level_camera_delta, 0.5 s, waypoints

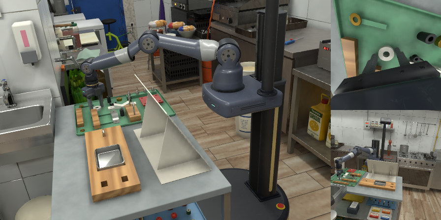R -422 675 1501, -1 100 1, 69 0 72, 54. Base. Camera 1556, -4 43 90, 100 8 0

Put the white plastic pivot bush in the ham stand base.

R500504500501499499496 B500500500
